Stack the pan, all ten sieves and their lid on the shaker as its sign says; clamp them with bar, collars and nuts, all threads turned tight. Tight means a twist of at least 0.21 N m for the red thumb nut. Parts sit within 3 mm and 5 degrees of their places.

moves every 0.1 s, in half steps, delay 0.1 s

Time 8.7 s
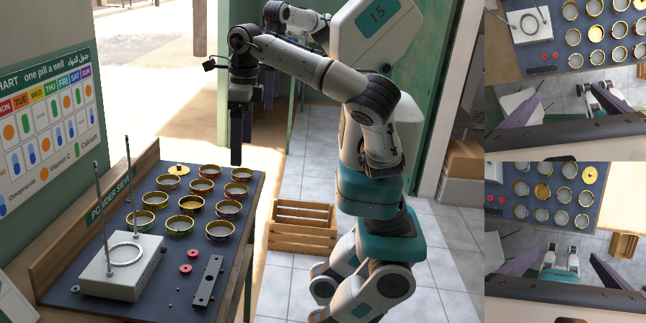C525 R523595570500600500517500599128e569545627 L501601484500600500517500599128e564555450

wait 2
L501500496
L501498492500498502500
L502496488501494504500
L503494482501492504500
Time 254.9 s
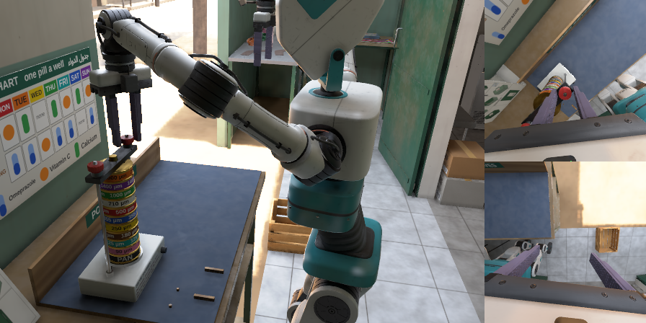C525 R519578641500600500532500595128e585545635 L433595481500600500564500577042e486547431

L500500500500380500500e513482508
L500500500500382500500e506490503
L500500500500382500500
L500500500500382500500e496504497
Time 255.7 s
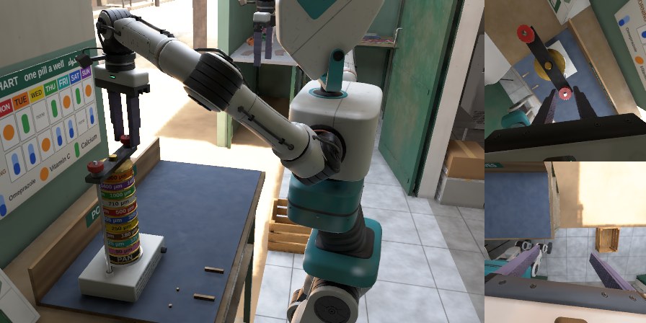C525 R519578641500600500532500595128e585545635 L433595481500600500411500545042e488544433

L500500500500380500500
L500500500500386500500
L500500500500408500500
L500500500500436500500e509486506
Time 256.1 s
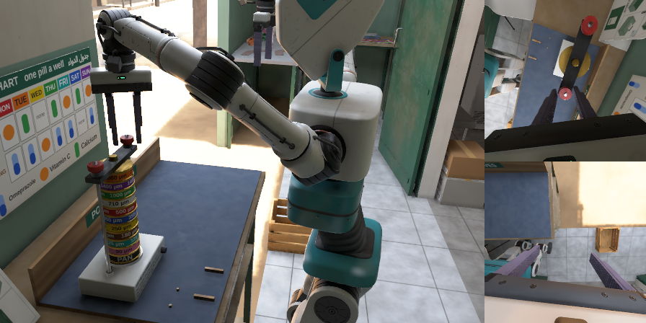C525 R518578641500600500532500595128e585545635 L433595481500600500404500471042e489543433

L500500500500468500500
L500498500500490500500
L500500500
hold
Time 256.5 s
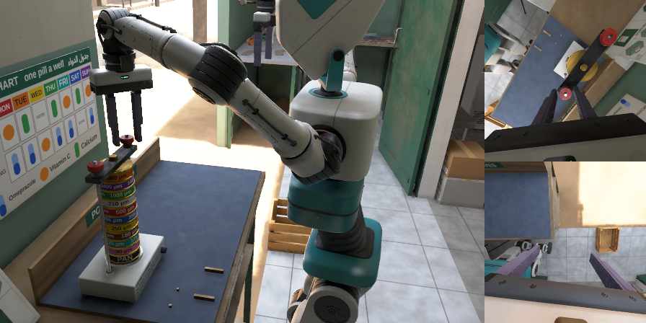C525 R519578641500600500532500595128e585545635 L433595481500600500418500443042e490541434

L500502500500500500460
L500500500500500500460
L500500500500500500460
hold
L500500500500500500460
hold
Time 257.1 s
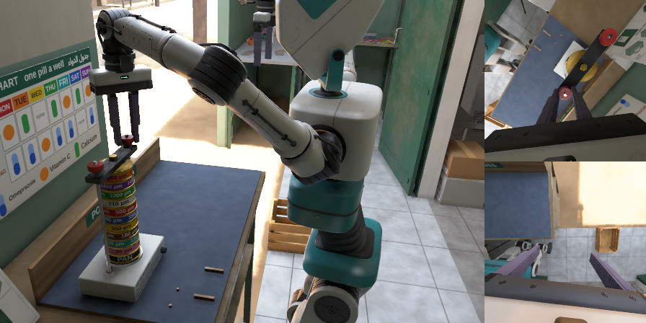C525 R518578641500600500532500595128e585545635 L433595481500600500418500443031e490541434

L502500500500506500500
L502500500500536500500
L502500500500568500500
L502500500500594500500e491514494
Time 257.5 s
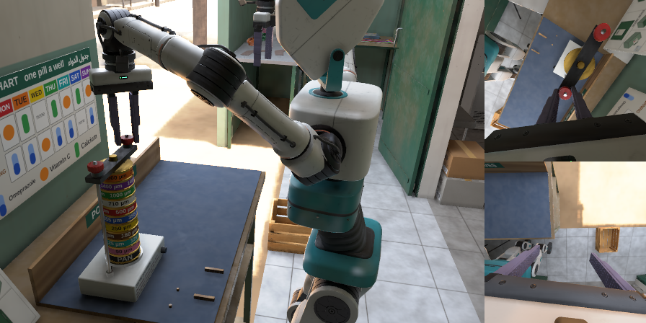C525 R518578641500600500532500595128e585545635 L433595481500600500412500452031e489542433

L500500500500610500500
L500500500500618500500
L500500500500618500500e489516494
L500500500500618500500
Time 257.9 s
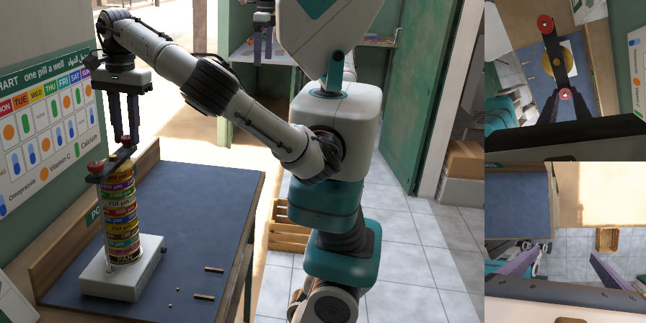C525 R519578641500600500532500595128e585545635 L433595481500600500408500539031e487546432

L500500500500618500500
L500500500500618500500e490512496
L500500500500618500500
L500500500500618500500
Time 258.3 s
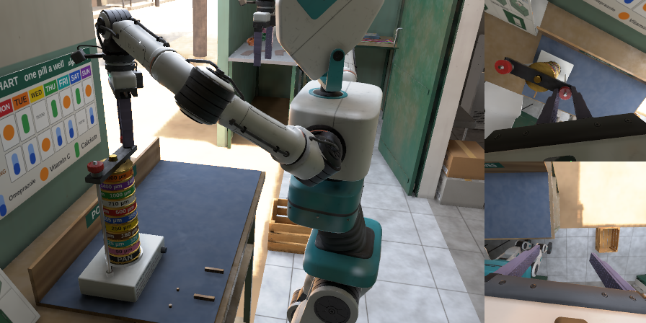C525 R518578641500600500532500595128e585545635 L433595481500600500461500592031e485549431

L500500500500618500500e492512499
L500500500500618500500
L500500502500618500500
L500500502500618500500e494512501
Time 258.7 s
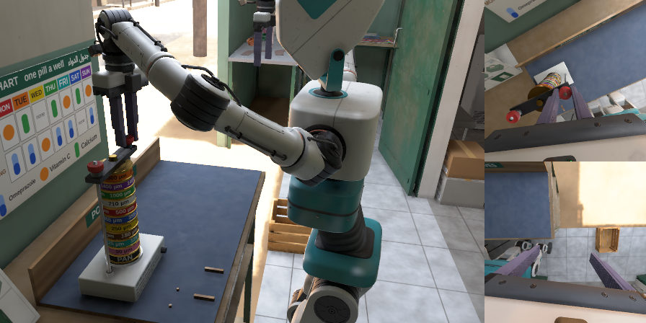C525 R519578641500600500532500595128e585545635 L433595481500600500555500583031e483552430

L500500502500618500500
L500500502500618500500e498504500
L500498502500616500500e504494499
L500498502500592500500
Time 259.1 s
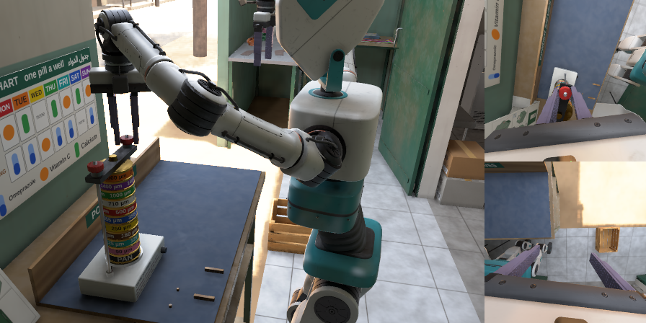C525 R519578641500600500532500595128e585545635 L433595481500600500598500522031e481554430

L502500500500564500500
L500500498500536500500
L500500498
hold
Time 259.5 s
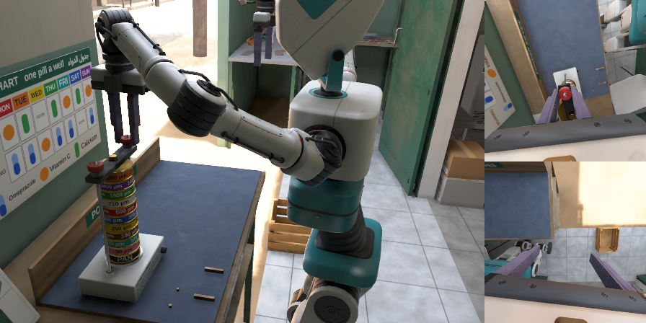C525 R519578641500600500532500595128e585545635 L433595481500600500596500472030e481555430

hold
L500500500500522500500
L500500500500540500500e502498500
L500500500500550500500e506490499
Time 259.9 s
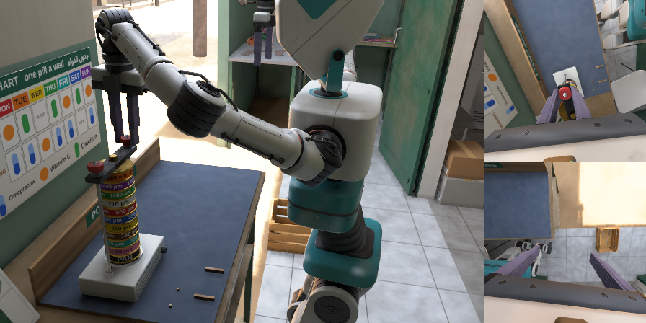C525 R519578641500600500532500595128e585545635 L433595481500600500593500463031e481555430

L500500500500546500500
L500500500500530500500
hold
L500500500
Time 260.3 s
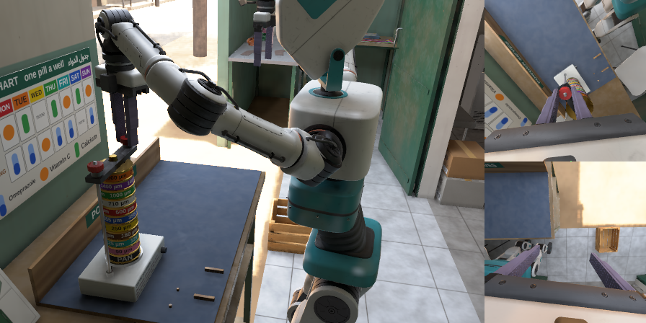C525 R519578641500600500532500595128e585545635 L433595481500600500580500440031e481554430

hold
L500500500500504500500
L500500500500520500500e504496501
L500500500500538500500
L500500500500546500500
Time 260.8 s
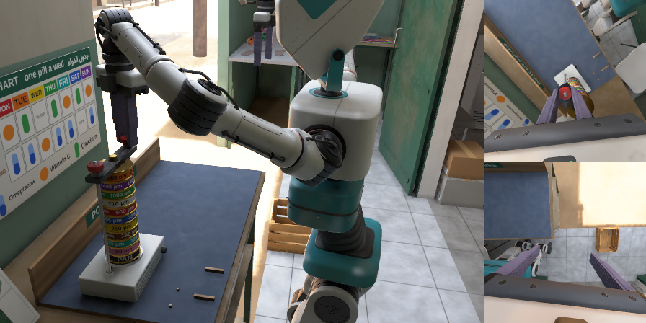C525 R519578641500600500532500595128e585545635 L433595481500600500578500438031e481554430

L500500500500544500500
L500500500500530500500
hold
hold
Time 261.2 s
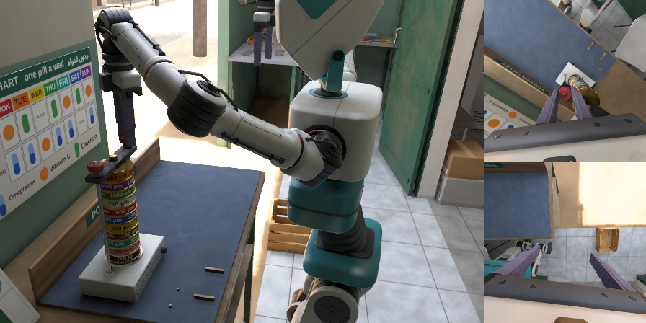C525 R519578641500600500532500595128e585545635 L433595481500600500557500418031e481555430

L500500500500502500517
hold
hold
hold
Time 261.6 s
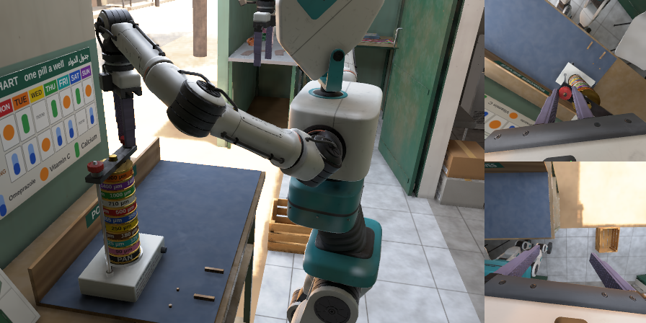C525 R519578641500600500532500595128e585545635 L433595481500600500555500417045e481555430

L500498500500496500500
L500488500500466500500
L500474500500434500500e514470511
L500468498500410500500e522458512
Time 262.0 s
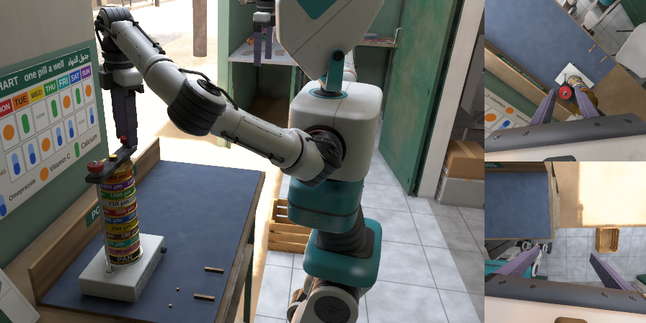C525 R518578641500600500532500595128e585545635 L433594481500600500563500423048e481555431

L499468494500398502500e521466510
L497478481500394500500e516480501
L495490471500394500500e513488492
L494496464500394500500e513492486
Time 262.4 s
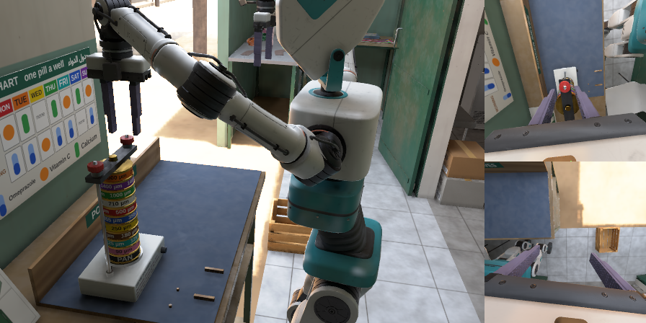C525 R519578641500600500532500595128e585545635 L433588479500600500600500494048e485547432

L494498463500394500500e513494484
L494500461500394500500e515494484
L493500460500394500500e511498484
L492500462500392500500
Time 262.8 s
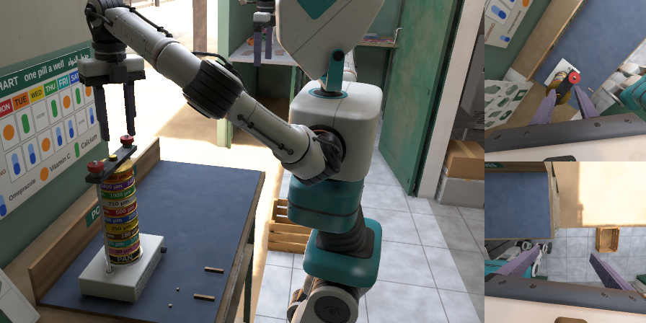C525 R519578641500600500532500595128e585545635 L432587471500600500580500560048e488546429

L492500462500392500500
L494500461500394500500e512496488
L494500461500394500500e514492490
L494500463500394500500e514494490
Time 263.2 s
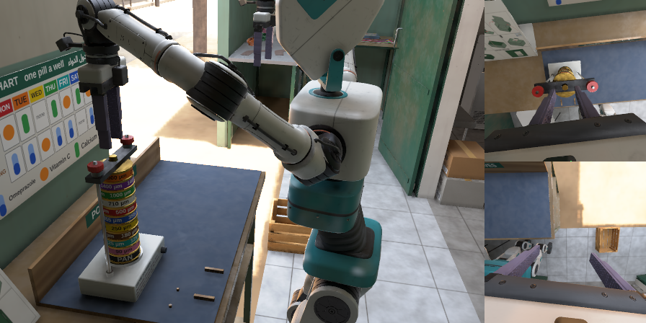C525 R518578641500600500532500595128e585545635 L430587462500600500502500600048e490546426

L493500460500394500500e508500487
L493500460500394500500e501512484
L494500461500394500500
L494502463500394500500
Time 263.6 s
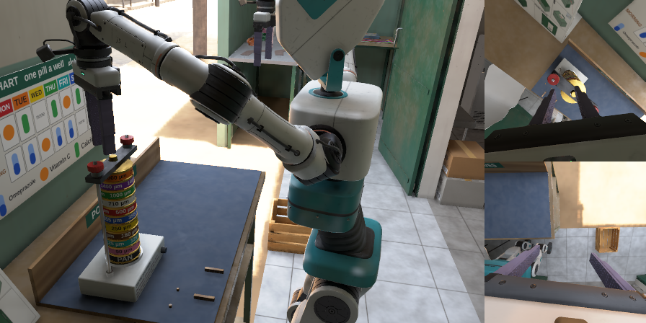C525 R519578641500600500532500595128e585545635 L429587454500600500437500578048e492546423

L494500463500392500500e500510488
L493504466500392500500e500510488
L494512473500394500500e500510486
L497522481500396500500e501514484
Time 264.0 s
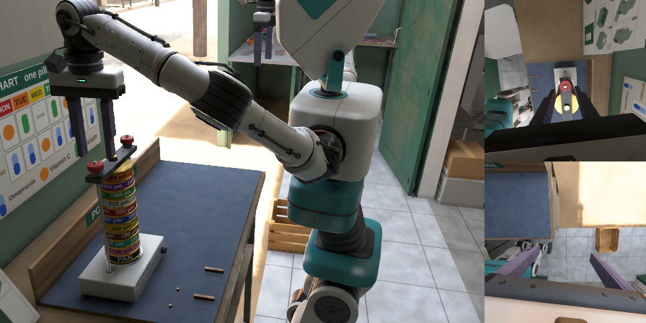C525 R519578641500600500532500595128e585545635 L427588446500600500400500498048e492548420

L499530494500400500500e503512484
L498530498500414500500e504506488
L500524500500434500500
L502514500500464500500
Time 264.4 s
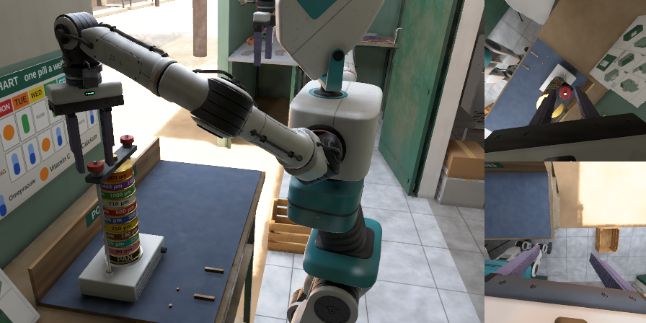C525 R518578641500600500532500595128e585545635 L427594444500600500424500435048e493550417

L500504502500488500500
hold
hold
L500500500500502500460
L500500498500500500460
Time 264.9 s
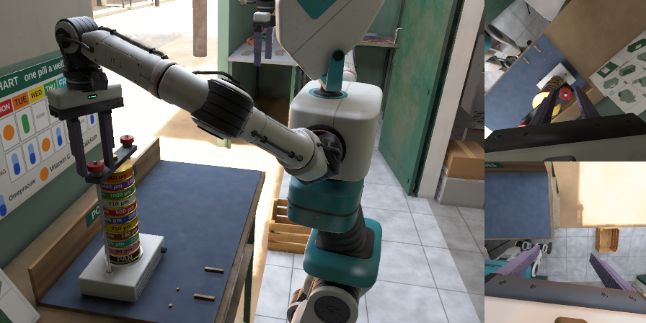C525 R519578641500600500532500595128e585545635 L427595444500600500431500427048e493551417

L500500500500500500460
L500498500500500500460
L500498500500500500490
L500498500500500500490
L500498500500506500490
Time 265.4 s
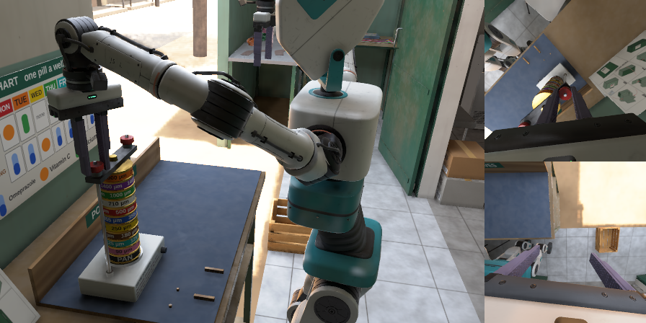C525 R518578641500600500532500595128e585545635 L427595444500600500431500427031e493551416

L500498502500534500500
L500498502500568500500
L502498502500594500500e499506496
L502498500500610500500
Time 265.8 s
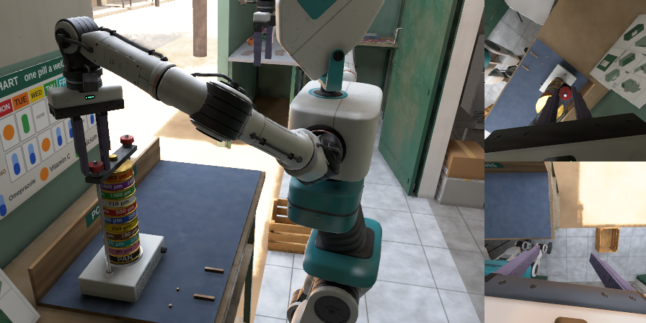C525 R518578641500600500532500595128e585545635 L427595444500600500415500447031e492552416

L502498502500616500500
L502498502500616500500e496508497
L502498502500618500500
L502498502500618500500
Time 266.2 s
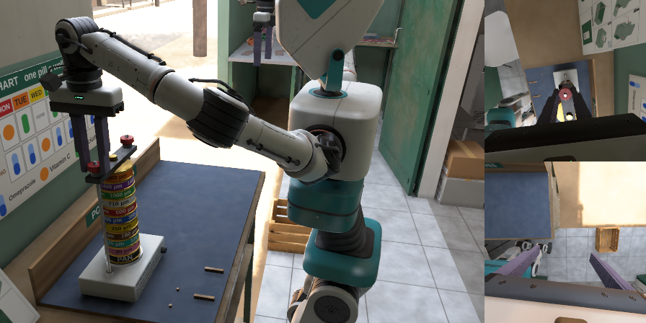C525 R518578641500600500532500595128e585545635 L427595444500600500404500528031e491554415

L502498500500618500500e496508499
L500498500500618500500
L500498500500616500500
L500498500500616500500e496504499
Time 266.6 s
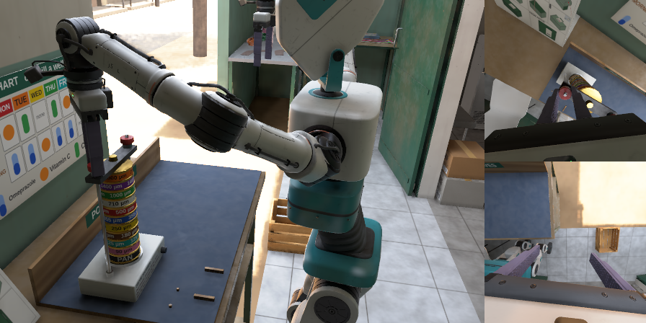C525 R519578641500600500532500595128e585545635 L427595444500600500460500592030e491556415

L500498500500618500500
L500498500500618500500
L500498500500618500500e496504501
L500498502500614500500
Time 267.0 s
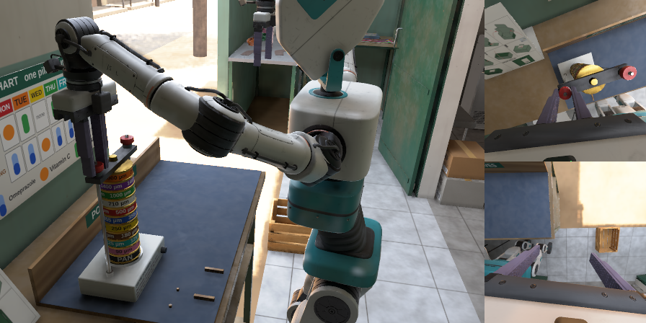C525 R518578641500600500532500595128e585545635 L427595444500600500544500590030e489558414

L500498502500592500500
L502498500500566500490
L502498500500534500490
L502500500500512500490
